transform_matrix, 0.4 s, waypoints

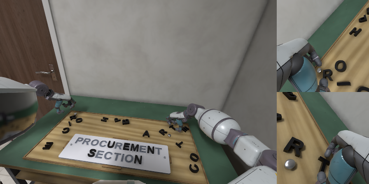R 755 -516 22, 0 0 -100, 83 55 0, 29, tips 24 24 134, 24 92 136, 9 55 93. L 802 286 116, 0 0 -100, -83 56 0, 23, tips 24 -28 134, 25 -88 135, 9 -54 93. Base. Camera 28 -204 689, 89 -4 -46, -2 -100 5
right matrix: -0.553 0.833 0.002 0.755 0.833 0.553 0.005 -0.516 0.003 0.004 -1.000 0.022; gripper: 0.029; thumb: 0.024 0.024 0.134; index: 0.024 0.092 0.136; middle: 0.009 0.055 0.093
left matrix: -0.555 -0.832 -0.001 0.802 -0.832 0.555 0.003 0.286 -0.002 0.003 -1.000 0.116; gripper: 0.023; thumb: 0.024 -0.028 0.134; index: 0.025 -0.088 0.135; middle: 0.009 -0.054 0.093
base: 0.000 0.000 0.000

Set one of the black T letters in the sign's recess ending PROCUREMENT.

right matrix: -0.561 0.828 0.004 0.755 0.828 0.561 0.002 -0.516 0.000 0.005 -1.000 0.018; gripper: 0.027; thumb: 0.024 0.026 0.134; index: 0.025 0.091 0.135
left matrix: -0.566 -0.825 0.003 0.802 -0.825 0.566 0.009 0.287 -0.009 0.003 -1.000 0.116; thumb: 0.024 -0.027 0.134; index: 0.025 -0.087 0.136; middle: 0.009 -0.055 0.092
